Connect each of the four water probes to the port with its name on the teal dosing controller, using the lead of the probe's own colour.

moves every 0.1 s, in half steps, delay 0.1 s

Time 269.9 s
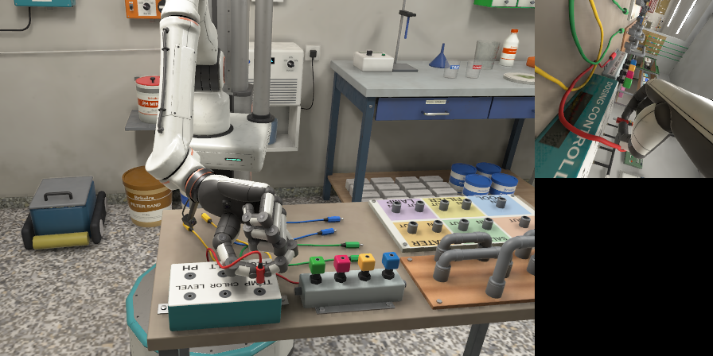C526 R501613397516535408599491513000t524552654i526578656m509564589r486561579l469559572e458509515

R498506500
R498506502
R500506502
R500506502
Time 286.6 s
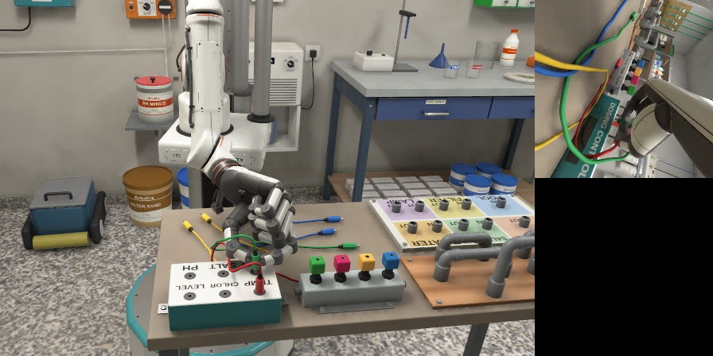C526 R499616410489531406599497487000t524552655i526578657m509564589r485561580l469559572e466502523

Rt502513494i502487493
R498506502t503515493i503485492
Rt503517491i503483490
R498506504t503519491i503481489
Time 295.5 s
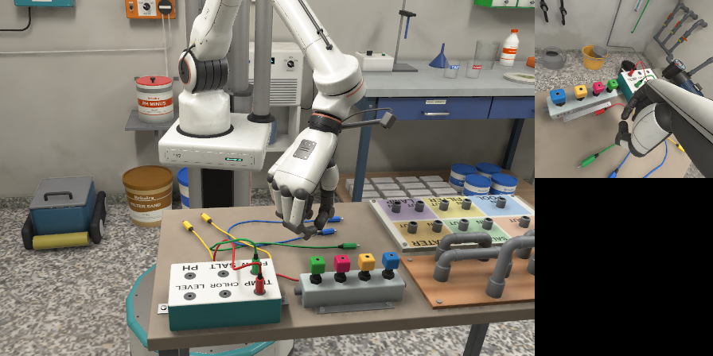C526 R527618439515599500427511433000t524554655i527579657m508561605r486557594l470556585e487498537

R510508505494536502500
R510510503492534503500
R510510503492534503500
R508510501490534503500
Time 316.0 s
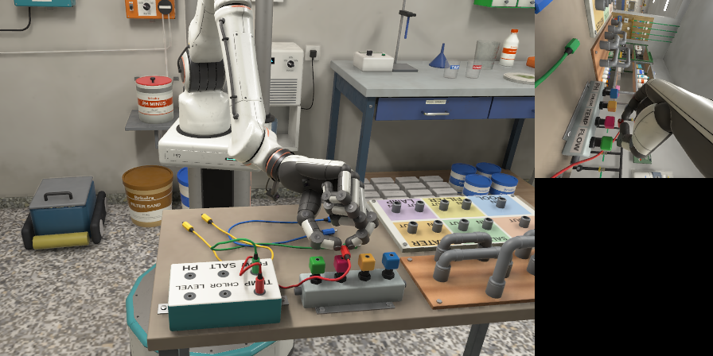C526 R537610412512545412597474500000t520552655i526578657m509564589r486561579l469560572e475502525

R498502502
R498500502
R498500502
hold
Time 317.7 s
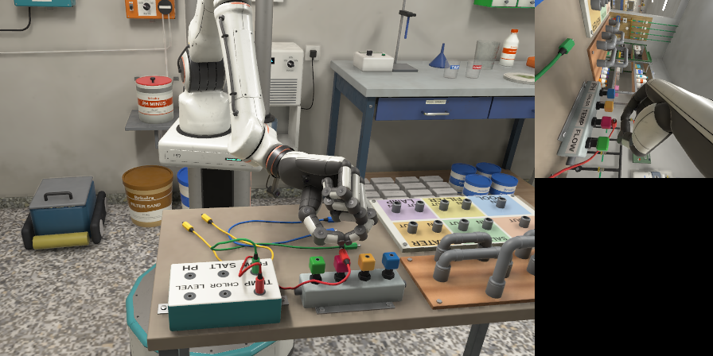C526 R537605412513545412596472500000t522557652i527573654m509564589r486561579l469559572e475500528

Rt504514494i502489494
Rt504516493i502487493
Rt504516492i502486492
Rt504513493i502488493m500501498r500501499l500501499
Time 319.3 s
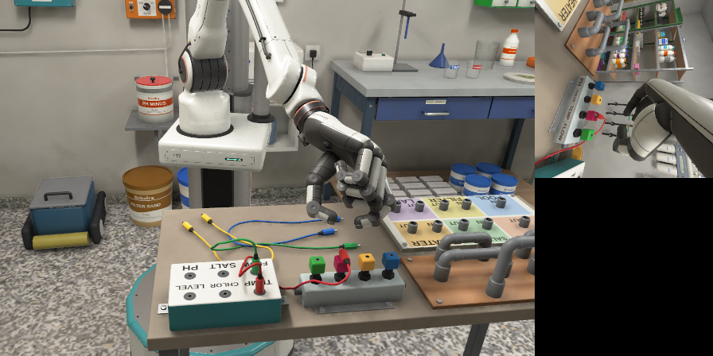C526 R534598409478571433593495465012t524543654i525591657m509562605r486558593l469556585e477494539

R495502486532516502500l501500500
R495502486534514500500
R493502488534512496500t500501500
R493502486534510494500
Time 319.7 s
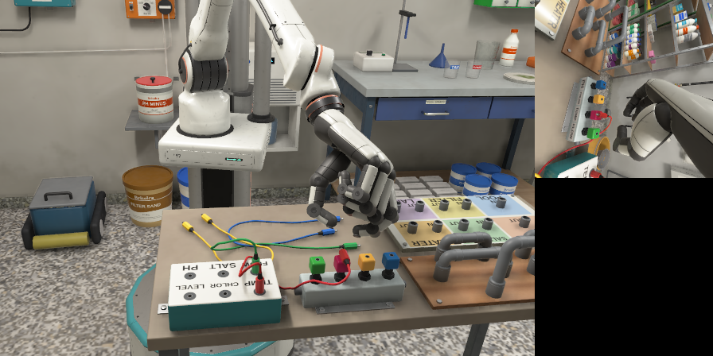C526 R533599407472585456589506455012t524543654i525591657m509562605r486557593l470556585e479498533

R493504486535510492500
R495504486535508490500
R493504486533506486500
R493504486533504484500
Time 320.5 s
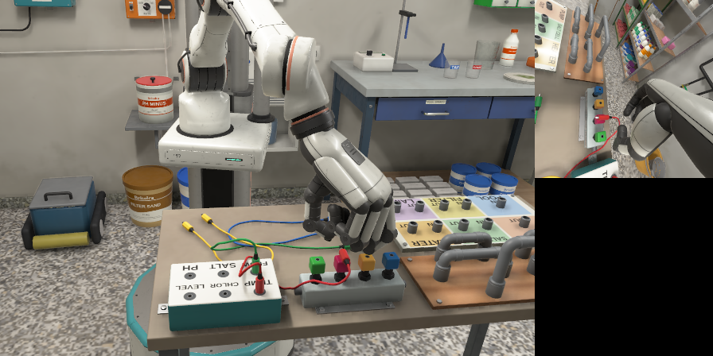C526 R532603403490599504588511455012t524544654i525591657m509562605r486557594l470556585e478519509

R492508494528496476500
R494508498526494474500
R496506500521494477500
R496504502515496483500
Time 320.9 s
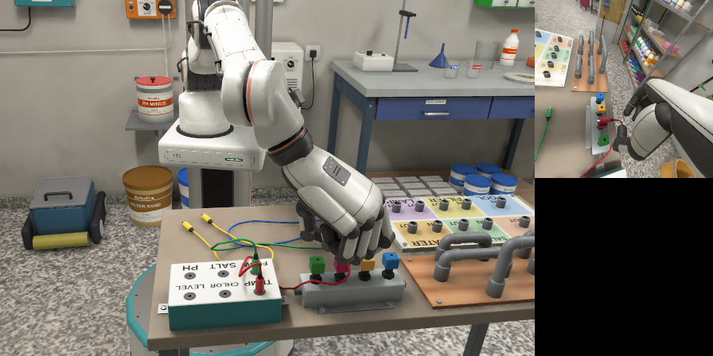C526 R532604402507597522592503460012t524544654i525591657m509562605r486557594l470556585e474535498

R498502504509498491500
hold
hold
hold
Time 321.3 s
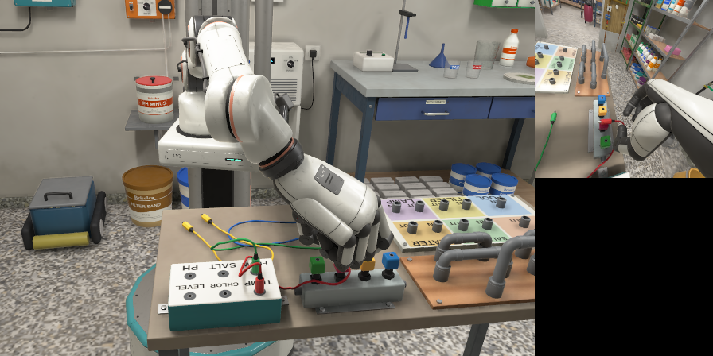C526 R532605403510596526592501461012t524544654i525591657m509562605r486557594l470556585e474539496

hold
hold
R498500504
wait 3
R505506514500496500500t500499500i500501500
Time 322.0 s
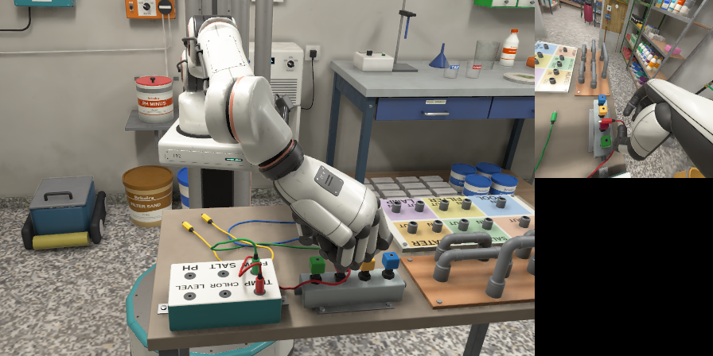C526 R532605403510596526592501461012t524544654i525591657m509562605r486557594l470556585e474539496

R512514527500490500500t500502500i500498499m500500499r500500499l500500499
R518520533500480500500t500501500i500499500m500500501r499500500l500499500
R514520531498474500500t500503499i500497499m500500499r500500499l500500499
R510526525500478500500t501507497i501493497m500500496r500500496l501501497
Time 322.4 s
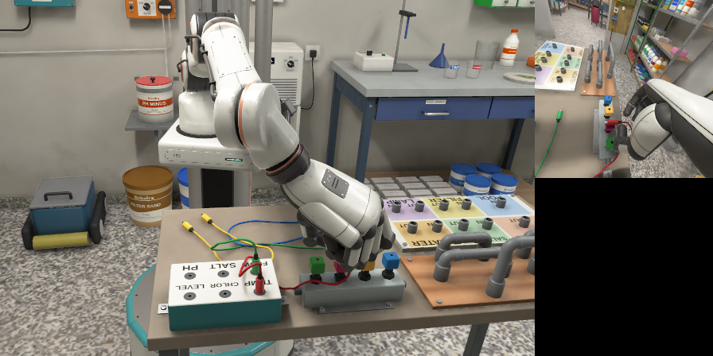C526 R535609408508596527596501471010t524545654i525590656m509562605r486557593l470555584e476539497

R507528518502488498500t501510497i502491496l501501496
R503524510t500498501i500501501m500500502r500500502l500500501
R500516506t499494503i499505503m500500503r500500503
R498508504500500500500m500500503r500500503
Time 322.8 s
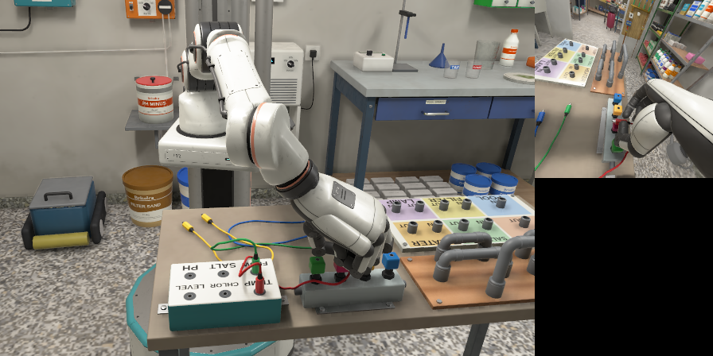C526 R537614411506596527598500478003t525549653i526586655m509562603r486557592l470556583e477542496

R498504502i499502501m500500502l501500501
R498502502
hold
Rt499503501i500498500
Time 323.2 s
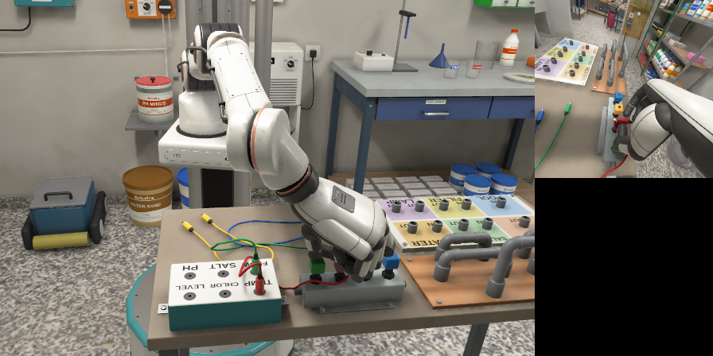C526 R537615411506596527598500478008t525546654i525589657m509562606r486557593l470556584e477542496

Rt500505501i501496500
hold
Ri501496500
Rt499501501i500496500
Rt499501501i500496500
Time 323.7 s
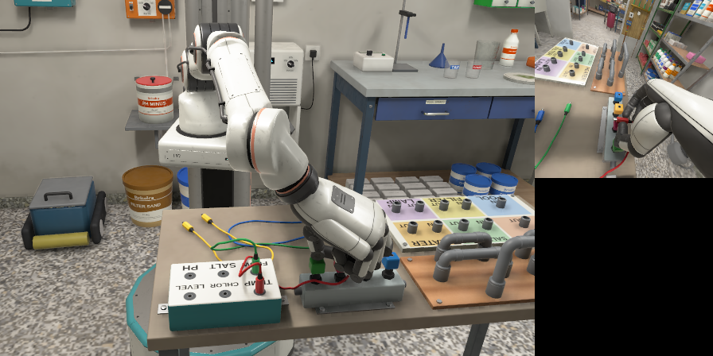C526 R536615411506596527598500478001t525551654i526585657m509562606r486557593l470556584e477542496

Rt499502500i499501499
Rt500501499i500497498m500500499
Rt501507496i502490495m500500496r500501497l500500497
Rt501513493i503483491m500499495r500500496l500500496
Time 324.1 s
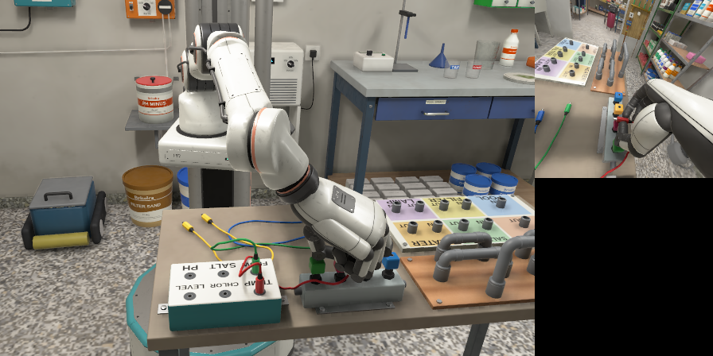C526 R537615411506596527598500478000t525552654i525585657m509562605r486557593l470556584e477542496

Rt502515493i504481491m500500495r500500496l501500496
Rm500500495r500500496l501501496
Rt501513494i503482491m500500495r500500496
Rm500500496r500501496l501501497
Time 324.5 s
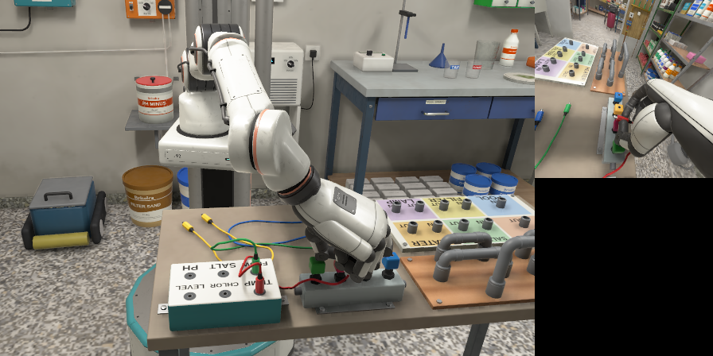C526 R537616410506596528598500478000t526555653i528583657m509562598r486557587l470556579e477543496

Rm500500496r499501496l500501497
Rm500500496r499501496l500501497
R492494501m500500496r499501496l500501497
R492476501496500500500
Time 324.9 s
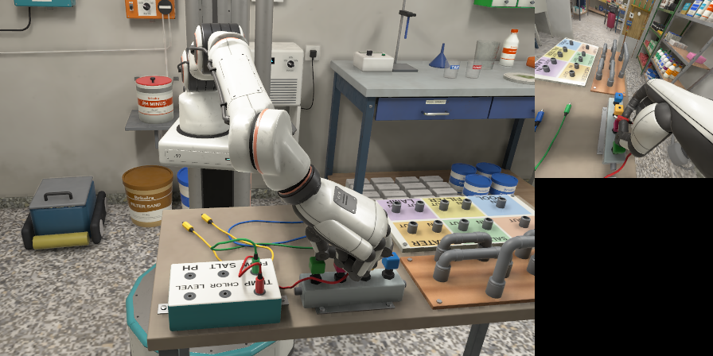C526 R537615411506596528598500479000t526555653i525583656m509562593r486558583l470558575e477542496

R494456502494500502500i504482490m500502498r500502498l500501498
R496442506488502505500
R501446508479504513500t500511494i503485491m500502498r500502499
R501460510473504518500t500513493i501483490r499502499
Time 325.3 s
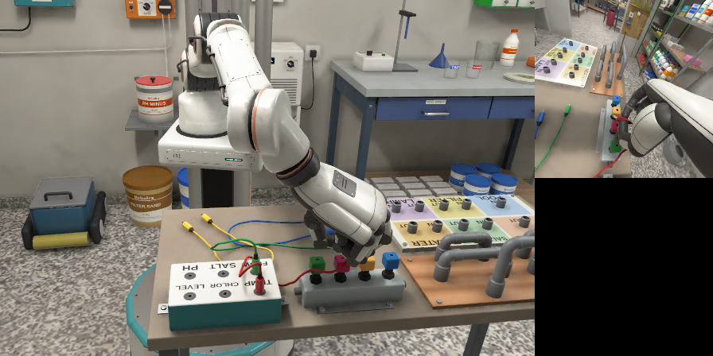C526 R536607411503598521597502477000t526554653i528582657m509563590r486560580l469559573e477530501

R501476510471502522500
R499486512469500522500
R499490512467500520500
R499490512467500518500
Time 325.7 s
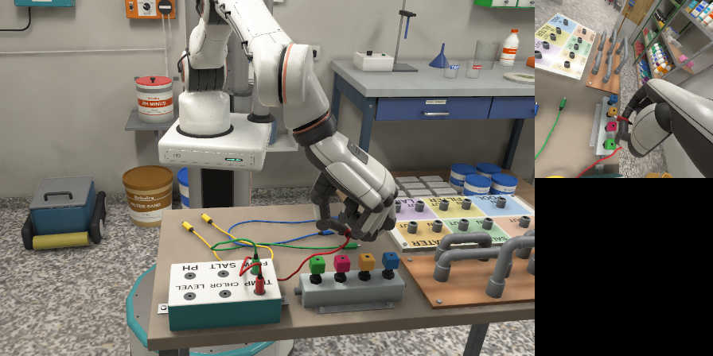C526 R536603411488599500596511474000t526554653i526581656m509564589r485561580l469559572e479514514

R501490512467498518500
R499490512465496516500
R499490514463496514500
R499490514463496512500
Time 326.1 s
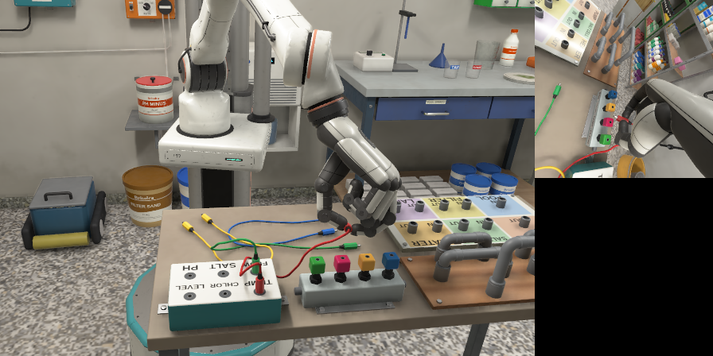C526 R535601412476594475595516472000t526554653i526581656m509564589r485561580l469559572e480503526

R499492514463494510500
R499492512463492508500
R499492514463492508500
R497492514464490506500
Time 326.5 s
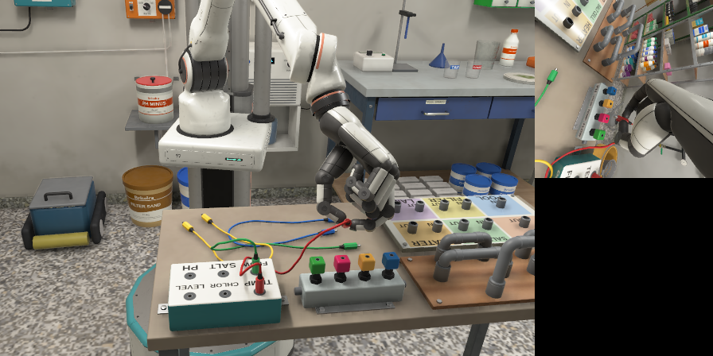C526 R535599413472582450595515472000t526554653i526581656m509564589r485561580l469559572e479496536

R497492514466488504500
R495490514466488502500
R495490512464488500500
R495490512464486498500
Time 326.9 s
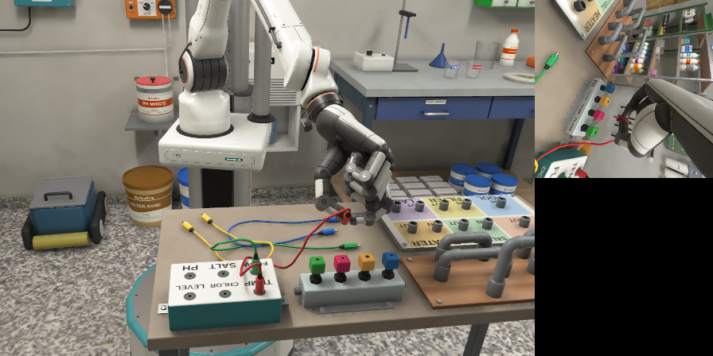C526 R535597414475565428597511476000t526554653i526581656m509564589r485561580l469559572e477492543

R495492512466484496500
R493496510466482494500
R494504504468482494500
R495520492470482492500
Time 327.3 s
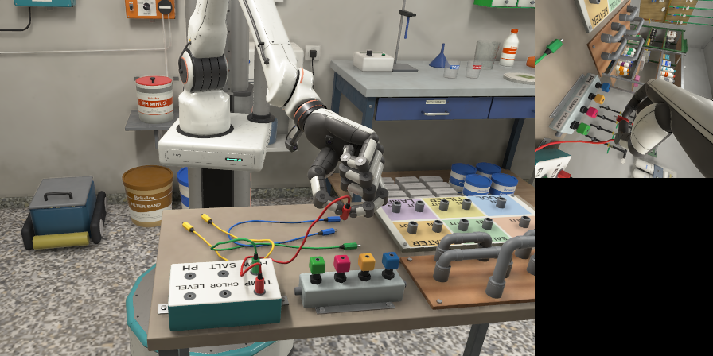C526 R535595416487545412599502487000t526554653i526581656m509564589r485561580l469559572e475492543

R495530484472482492500
R493538480478486493500
R495532480484490495500
R497518488492494498500
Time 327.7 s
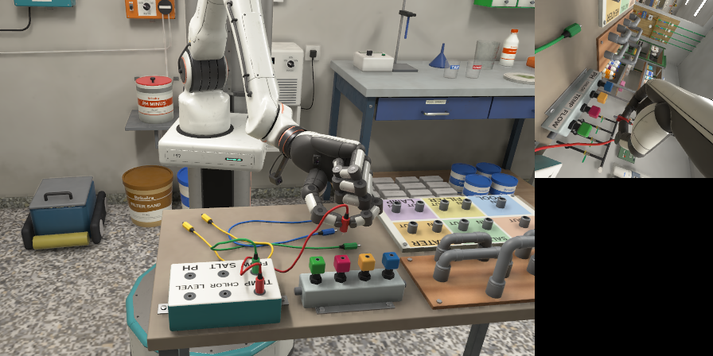C526 R536600412500529404600495498000t526554653i526581656m509564589r485561580l469559572e477498531

hold
hold
hold
R498498500
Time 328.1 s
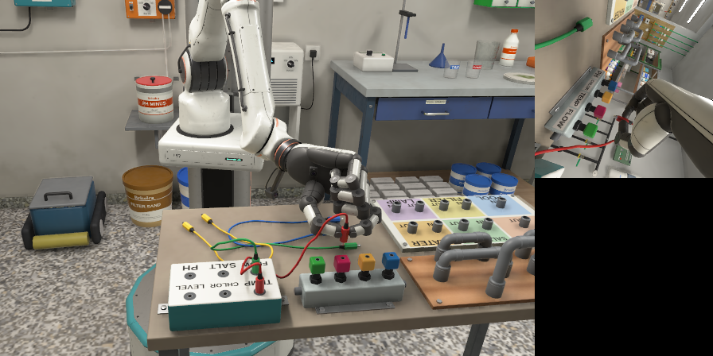C526 R536602411502527404600495501000t526554653i526581656m509564589r485561580l469559572e477499530

hold
R498502502500500498500
R498508502502500496500
R498514498502500496500
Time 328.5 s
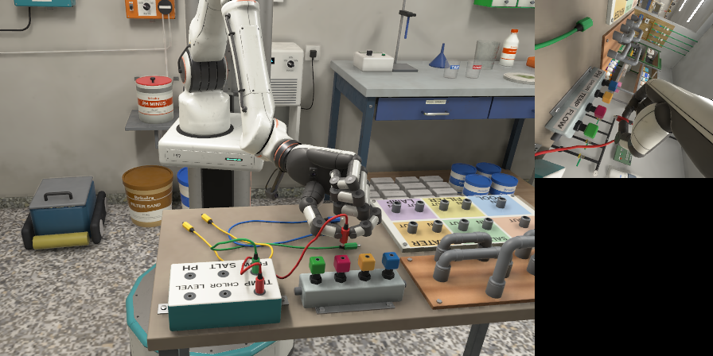C526 R536603411502528404600493500000t526554653i526581656m509564589r485561580l469559572e477500529

R498516496502500496500
R498514498t500511495i503485491
R498508498500500498500t499507498i502489494m500500499r500501498l500501499
R498506500500500498500t499503499i502492496
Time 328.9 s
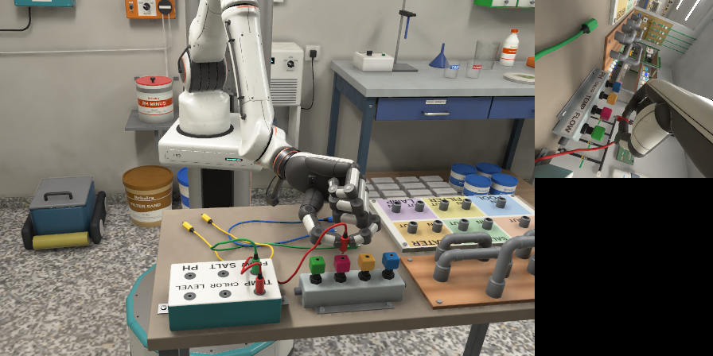C526 R536606409503529404600491500000t525554653i526581656m509564588r485561579l469560572e478502526

R498506502r500500499
R498506502
R498506502t500505498i501493496m500500501l501499501
R498506502t500507498i501492496
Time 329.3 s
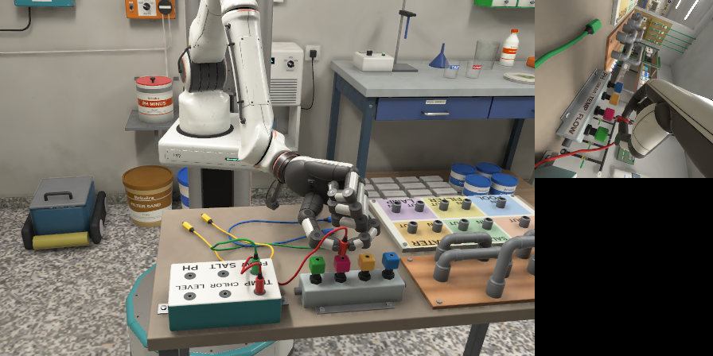C526 R536608409503529404600491500000t524552654i526581656m509564588r486561578l468560571e478503525

R498508504t501509497i502490495r500500501
R498508504t501511496i502488494
R498510504t502512495i502486493
Rt503513494i503485491
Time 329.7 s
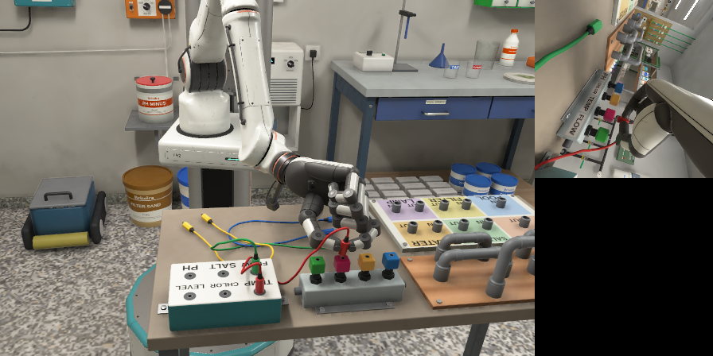C526 R536608409503529404600490500000t523553653i526581656m509564589r486561580l469559572e478503525

R496510502502500500500t504515493i504483490
Rt504516493i503482490
R496512504
hold
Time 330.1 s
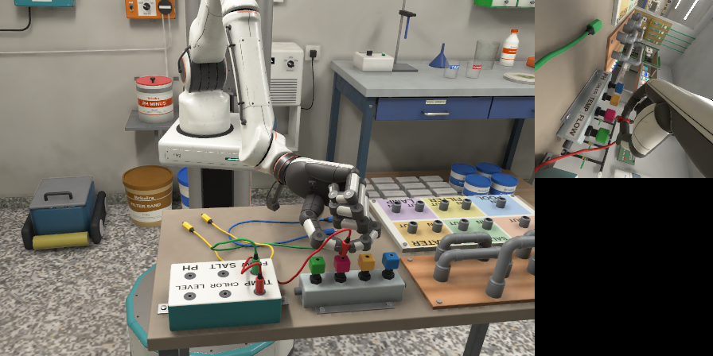C526 R536609409503529404600490500000t521554653i526581656m509564589r486561580l469559572e478503525

hold
hold
R496510504500500498500
R494510506498500498500t506516493
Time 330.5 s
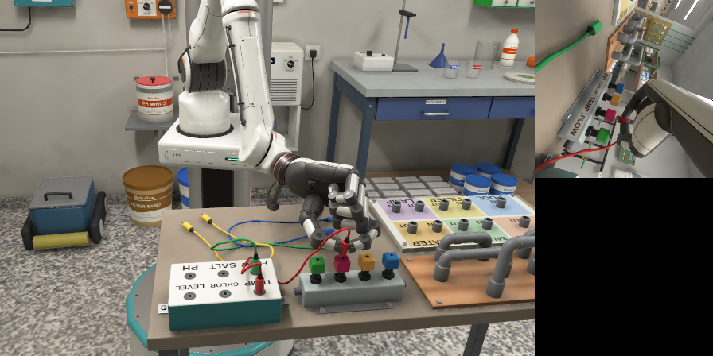C526 R536609409503529404599490500000t521554653i526581656m509564589r486561580l469559572e478503525

hold
hold
R498512502
R498512500
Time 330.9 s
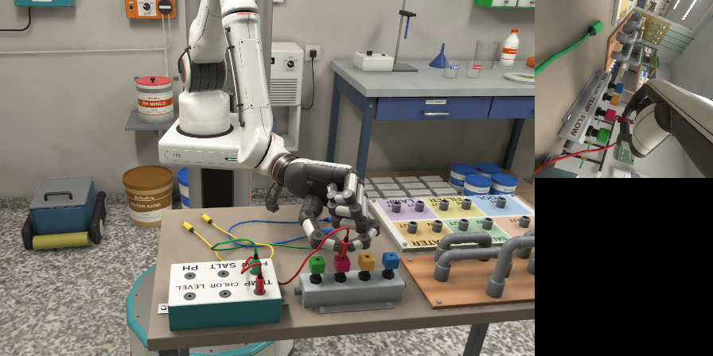C526 R536609409504528404599489501000t521554654i526581656m509564589r486561580l469559572e479504524

Rt507516492
R496512504
hold
hold
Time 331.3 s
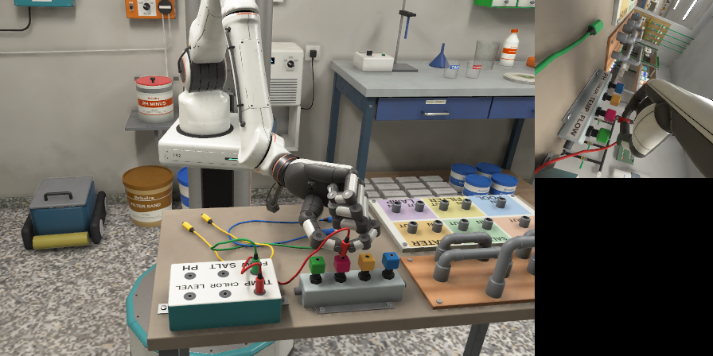C526 R536609409504528404599489501000t522554653i526581656m509564589r486561580l469559572e479504524

R498500504
R498488504
R500484504
R502484502t504515493i503485492r500501499
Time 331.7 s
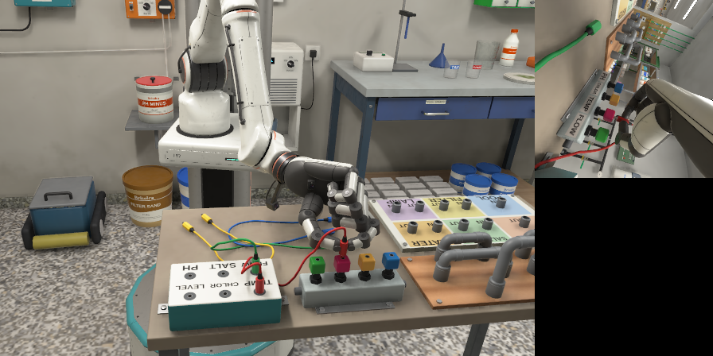C526 R536607410503529404599490500000t525554653i526580656m509564589r486561580l469559572e478503526

R500490500500500502500t503511495i502489494
R500498500
R498504500
R498510502
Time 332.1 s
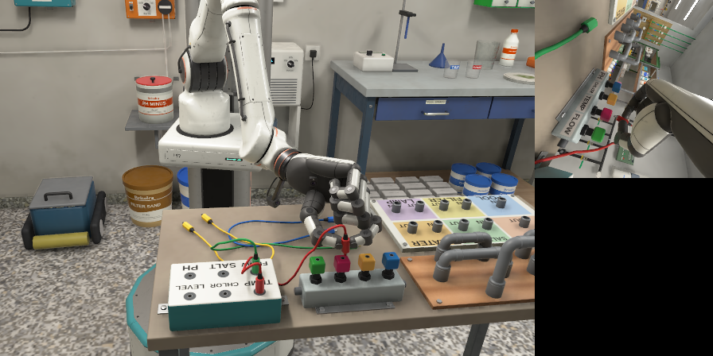C526 R536607409503529404600491500000t527554654i526581657m509564589r486562579l469559572e478502526

R498508502
R498506502
R498506502t502513494i503487492
R498508502t502514493i503485491
